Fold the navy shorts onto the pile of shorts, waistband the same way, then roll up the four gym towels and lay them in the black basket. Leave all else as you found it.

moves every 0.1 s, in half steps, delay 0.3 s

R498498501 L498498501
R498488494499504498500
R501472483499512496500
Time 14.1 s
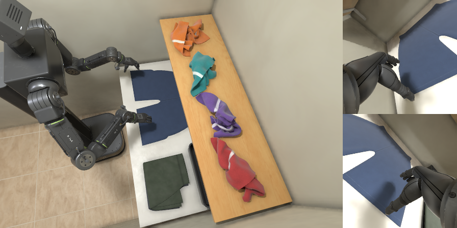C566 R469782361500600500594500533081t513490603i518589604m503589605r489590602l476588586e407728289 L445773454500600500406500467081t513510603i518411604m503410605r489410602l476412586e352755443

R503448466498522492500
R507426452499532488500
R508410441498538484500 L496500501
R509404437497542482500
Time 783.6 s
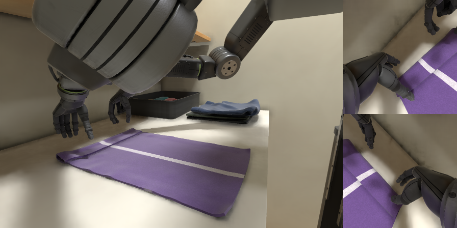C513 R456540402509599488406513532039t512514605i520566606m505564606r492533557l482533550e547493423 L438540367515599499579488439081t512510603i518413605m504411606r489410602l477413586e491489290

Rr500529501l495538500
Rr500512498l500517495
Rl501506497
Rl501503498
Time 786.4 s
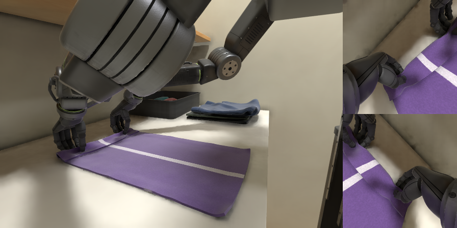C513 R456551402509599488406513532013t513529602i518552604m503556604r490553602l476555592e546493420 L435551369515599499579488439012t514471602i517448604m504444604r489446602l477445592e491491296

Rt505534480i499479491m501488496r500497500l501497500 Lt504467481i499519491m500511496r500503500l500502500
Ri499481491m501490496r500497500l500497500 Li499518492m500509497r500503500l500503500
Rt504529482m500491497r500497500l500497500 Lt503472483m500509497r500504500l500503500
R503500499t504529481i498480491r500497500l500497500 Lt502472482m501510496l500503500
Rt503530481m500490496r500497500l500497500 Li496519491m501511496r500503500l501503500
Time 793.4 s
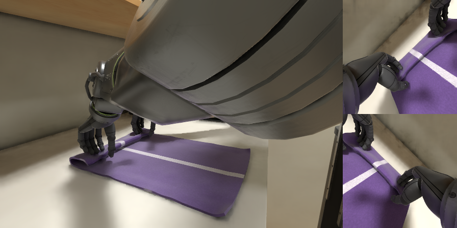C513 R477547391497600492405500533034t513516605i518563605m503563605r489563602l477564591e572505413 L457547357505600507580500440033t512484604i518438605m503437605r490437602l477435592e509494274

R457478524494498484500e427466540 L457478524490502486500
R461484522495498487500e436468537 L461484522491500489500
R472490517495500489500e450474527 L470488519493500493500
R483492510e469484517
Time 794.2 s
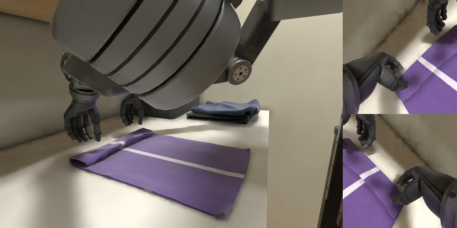C513 R468540396512598487406516531034t513516605i518563605m503563605r489563602l477564591e556498421 L448540362517598497578485439033t512484604i518438605m503437605r490437602l477435592e497492284

hold
R498504503t500502500r500499500 L498504503t500499500r500501500l500501500
R494510505t500508499i500497500m500498500e489490509 L494510505t501492499i500503500m500502500
R488520507t500503500i500499500m500499500e482484516 L490520508t500498500i500500501m500501500
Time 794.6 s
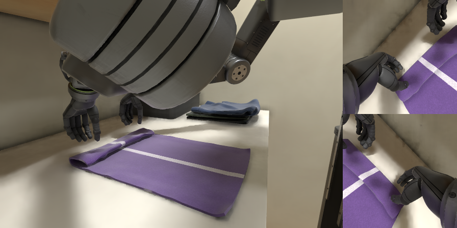C513 R467540396512598486406516531034t513516605i518563605m503563605r489563602l477564591e555498422 L448540362517598497578484439033t512484604i518438605m503437605r490437602l477435592e497492284

R487528508t500499500e477480523 L487526508t501491499i500504500m500503500
R490532508e480482523 L490534508t500504501i500499500m501500500
R495536504e487488513 L495536504m500499500
R501534503 L499536502m500499500
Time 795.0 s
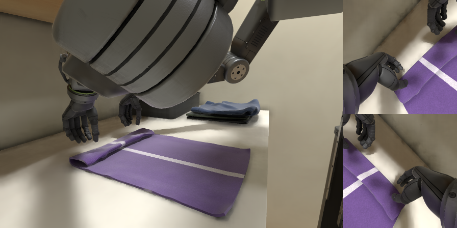C513 R466541397512598486406516531028t513521604i518561605m504561605r489562602l477564591e554497423 L447542363518598497578484439028t513479604i518439605m503439605r490438602l477436592e496492286

R502532501t500499500 L503532499
R503526499 L503524499
R503520499 L503518499
hold
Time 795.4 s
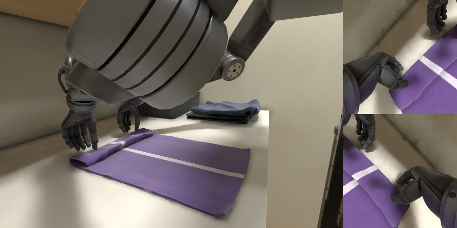C513 R465547398512598486406516531031t513518604i518562605m504562605r489562602l477564591e552494425 L445547364518598497578484439031t513482604i518439605m503439605r490438602l477436592e497493288

L503506499
hold
Lt499500500
hold
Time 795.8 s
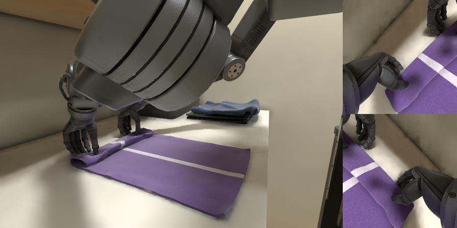C513 R465551398512598486406516531032t513517604i518562605m504562605r489562602l477564591e552495424 L445551364518598497578484439032t513483605i518438605m503439605r490438602l477436592e497493289

hold
Rt500504500i500496500m500495500r500495500l500494500 Lt500495500i500504500m500505500r500505500l500505500
hold
Rt500504500i500496500m500495500r500495500l500494500 Li500504500m500505500r500505500l500505500
Rt500504500i500496500m500495500r500495500l501495500 Lt500495500i500504500m500505500r500505500l500505500
Rt500505500i500496500m500495500r500495500l501495500 L500504500t500495500i500504500m500505500r500505500l500505500
R499502502i500496500m500495500r500495500l500495500 Lt500494500i500504500m500505500r500505500l501505500
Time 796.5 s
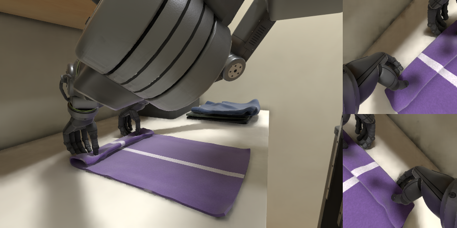C513 R465551398512598486406516531027t513519604i518559605m504558605r489559602l476560591e552495424 L445551364518598497578484439028t513482605i518441605m503442605r490441602l476440592e497493289

Rt500506500i500496500m500495500r500494500l500496500 Lt500498499i500504500m500505500r500505500l501505500
Rt500506500i500496500m500495500r500494500l500496500 Li500504500m500505500r500505500l500505500
Rt500507499i500496500m500495500r500494500l500496500 Li500504500m500505500r500505500l500505500
Rt500503499i500496500m500495500r500494500l500496500 Li500505500m500505500r500505500l500505500
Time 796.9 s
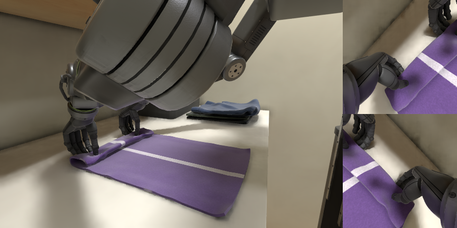C513 R465551398512598486406516531020t513521605i518554605m504552605r489553602l477554591e552495424 L445551364518598497578484439022t513481605i518446605m503448605r490447602l477446592e497493289

Ri500496500m500495500r500494500l500496500 Lt499498500i500505500m500505500r500505500l500505500
Ri500495500m500495500r500494500l500496500 Li500505500m500505500r500505500l500505500
Ri500495500m500495500r500494500l500495500 Li500505500m500506500r500505500l500505500
Ri500495500m500494500l500495500 L503504499i500505500m500505500r500506500l500505500
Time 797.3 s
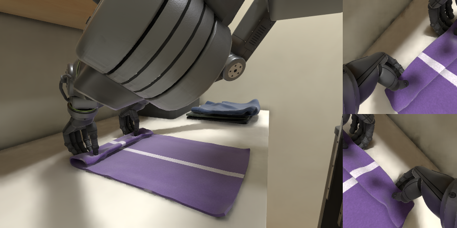C513 R465551398512598486406516531013t513522605i518550605m504546605r489545603l477549591e551495424 L445551364518598497578484439017t513482604i518450605m503454605r490453602l477452592e497493289

Ri500494500l500495500 Li500506499
Ri500494499 Li500506499
Rt500504500 Lt501484497i499506498m500504498
Rt501522494i499490496m501493496 Lt503468490i498513494m501508496
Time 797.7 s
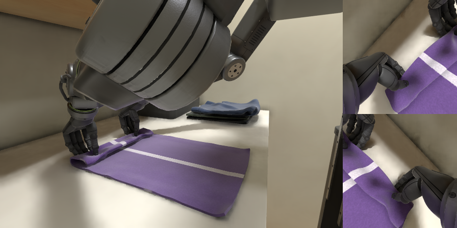C513 R465551398512598486406516531009t513521605i518545606m503541606r489539603l476543592e551495424 L445551364518598497578484439012t513483605i518456606m503460606r489460603l476458592e497493289

Rt504537484i498484491m501489493 Lt505456479i497519489m502511493
Rt506545474i497478487m501486491 Lt506457476i497520487m502512492
Li497521487
Rt506541475 Lt506458476
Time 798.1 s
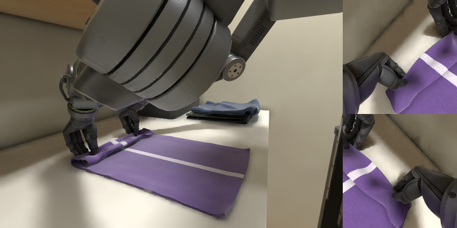C513 R465551398512598486406516531005t513522605i518540605m504540606r489538603l476540592e551495424 L445551364518598497578484439002t512477604i517462604m503462605r489462602l476460592e497493289

Rt506541475 Lt506459476
R503502499502500501500i497477486 L503502499502500501500t506459476i496523486
R504496501503500507500t506542475 L503498499505500506500t506459476
R506492499506502516500 L504492498510498514500
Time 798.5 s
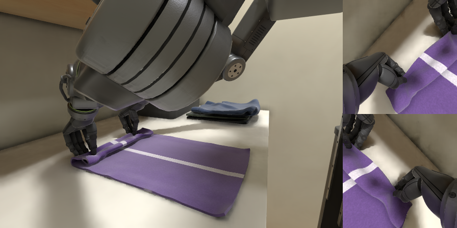C513 R465551398512598486406516531000t513527604i517540605m504540606r489538603l476540592e551495424 L445551364518598497578484439000t513474604i518461605m503461606r489462602l476460592e497493289

R508484498510502528500 L507484497518498524500t506458475
R511478498512504535500 L511478495523496530500
R512474496515504542500 L513474495527496535500
R512472496516504545500 L514472493527496538500
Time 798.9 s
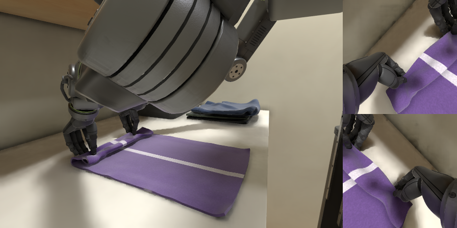C513 R465550398508599488406511532000t513528604i518541605m504540606r489538603l476540592e553495424 L445550364514599500579489439000t513474604i518461604m503461606r489462602l476460592e498494288

R513474495515504546500 L514474493529496539500
R514476493515504546500 L514474493529496539500
R516478494515504546500 L516478494529496539500
R517480492515504546500e553518483 L517478492529496539500
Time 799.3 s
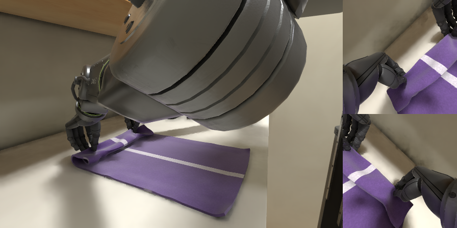C513 R465546397486599496407488534000t513528604i518541605m504540607r489538603l476540592e561498425 L446546363495599514580512441000t513473604i518461604m503460606r489462602l476460592e506496281

R520480492515504546500i496475485 L520480492529496539500
R521482490515504546500 L521482490529496539500
R524484490515504546500 L523484487529496539500
R525490488516504545500 L527490485527496538500
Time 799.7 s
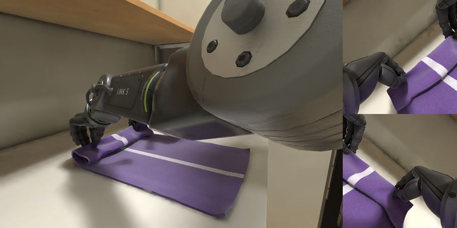C513 R467543397462593505414463534000t513529604i518542605m503541607r489538603l476540592e570502422 L447543363475592529576538447000t513473604i518460605m503460607r489462602l476460592e518499278

R530496484514504543500 L531498483526496537500
R535504480514502541500 L538506480524496533500
R536508479510500531500 L541510479518496527500t506460476
R538510480509500523500 L543512479514496519500
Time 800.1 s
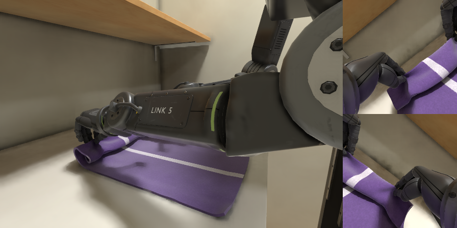C513 R470540396442580513426441532000t513529604i518542605m503541607r489538603l476540592e577504418 L450540361456579542566560456000t513472604i518460605m503459607r489462602l476460592e534502281

R537512481 L541514479
R538514480 L538516480
R535516480498500499500 L535516480498500499500
R535518480497500493500 L534516482495500494500
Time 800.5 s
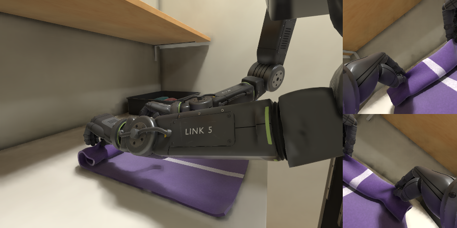C513 R475541393429568518437428528000t513529604i518542605m503541607r489538603l476540592e582505415 L456541358445568549558573463000t513472604i518460605m503459607r489462602l476460592e549504288

R530516484495498489500 L532516485492502490500
R526518486495498487500 L528516487492502487500
R518516491496498485500 L521516490492502487500
R512514493496500488500 L512514493492502490500
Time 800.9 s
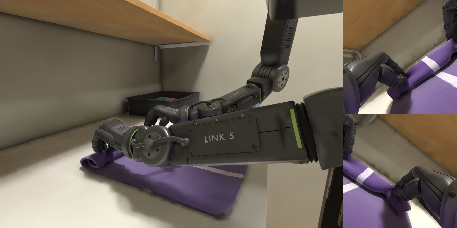C513 R480544389430569518437428529000t513529604i518542605m503541607r489538603l476540592e585506414 L461544355446569548559572463000t513472604i518460605m503459607r489462602l476460592e554503288

R507508497497500491500 L507510497
L503504499498500496500
hold
R502500501500500500500
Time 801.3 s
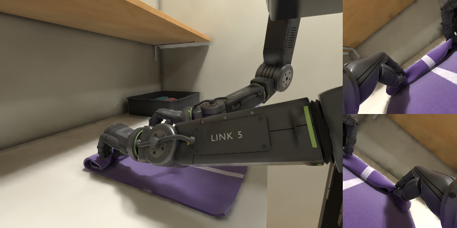C513 R483547388435574516431434530000t513529604i518542605m503541607r489538603l476540592e588506413 L465547353451574546563566459000t513472604i518460605m503459607r489462602l476460592e555501284

hold
hold
R506500499496500485500t505536479i497478488m501487492r500503500l500502501e504500505 L505500496491502489500t505464479i497521488m502512492r500497500l500498500
R511502495490498472500t502519491i499494496m500501496r499510501l498510502 L511500495482502476500t502481492i499502498m500497498r499490501l498491501
R516500491486496459500t500495500i500514500m500516498r500522500l499519501 L514498493475504466500t500504500i500485501m500486500r499477502l499479501
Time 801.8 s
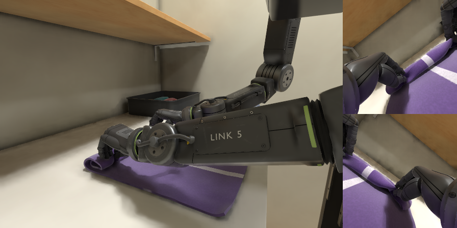C513 R483547388436575515430435530000t513529604i518542605m503541607r489538603l476540592e588506413 L465547353452575545564565459000t513472604i518460605m503459607r489462602l476460592e555501283

R517496490486496457500t499486501i500520500m500518499l501522500 L517496492473504462500t500513501i500479500m500480499r500479501l501478500e422476418
R513496492484494455500t499482501i499520499m500516499r501512499 L514496493471504461500t500518502i500479499m501481499r501488499l502485499
R508496496484494455500t499487501i499512500m500510500r501508499l502507499 L511500495471504461500t500513501i500488499m501489499r501493498l502493499
R504498498484494453500t500496500i500503500m500504500l501503499 L506500499469504460500t500504500i500496500
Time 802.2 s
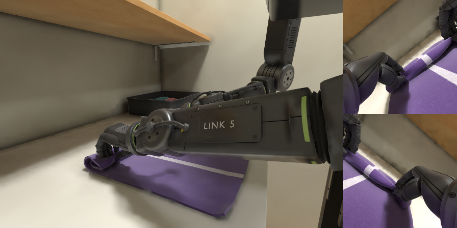C513 R485547387448585511421448533008t513530603i518549606m503551605r488552603l475553593e589506414 L466547352462584538570553453007t513470603i518451606m503451606r488447604l475446593e551500277

R501498498484496453500i500499500 L503500499469506460500i500501500
R498498499484496453500 L502500501469506460500m500501500
R498498499484496455500 L499498502473506462500m500501500
R498492499488494465500e454492515 L499492502477504470500
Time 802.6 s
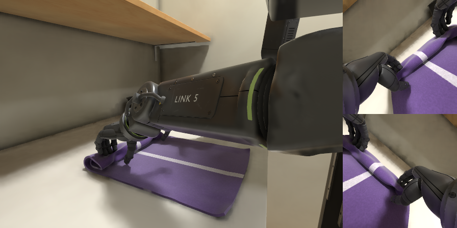C513 R487548386470595502410472534037t512515604i518564605m503563605r490563602l477565592e587505416 L468548351482595524578529445037t513485604i518436605m503436605r489437602l477435592e536496267

R497484501491496474500 L499484502483504479500
R496476502494498484500 L498476503488502485500
R492468504495498487500 L494470505492502490500
R483464510497500493500 L483464510
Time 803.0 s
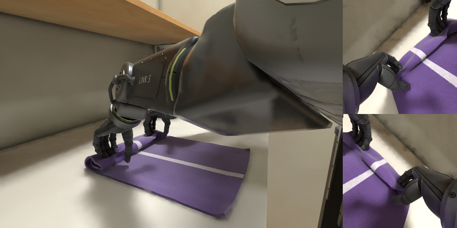C513 R487547386493600493406496533035t512515604i518563605m503563605r490564602l477565592e580505418 L468548351501600510580505440036t513485604i518437605m504436605r489436602l477435592e522494266

R475462515 L474462514
R465468520 L465466520
R460474524499500497500 L460472524498500499500
R461482522 L461482522498500496500
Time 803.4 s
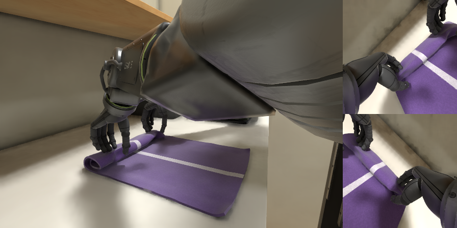C513 R486543386500600491406503533035t512515604i518563605m503563605r490564602l477565592e575504419 L467543352507600505579498439035t513485604i518437605m504437605r489436602l477435592e516493268

R468488519498500496500 L468488519498500496500
R479494513 L479494513
hold
hold
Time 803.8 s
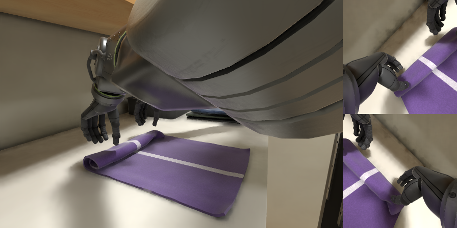C513 R479539390501600490406504533035t512515604i518563605m503563605r490564602l477565592e570502420 L461539355509600504579496439035t513485604i518437605m504437605r489436602l477435592e511493271

L502498501
hold
hold
R500500500
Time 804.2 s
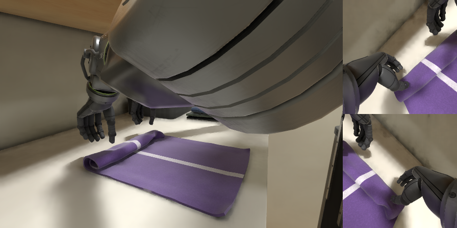C513 R477538391502599490406505533035t512515604i518563605m503563605r490564602l477565592e567502420 L459539356509599504579495439035t513485604i518437605m504437605r489436602l477435592e508493274

R499500502 L499500502 B499500500
R496498502 L496500502 B497500500
R494498505 L493498503 B495500500
R491498506 L491498506 B494500500
R488498507 L487498508 B493500500
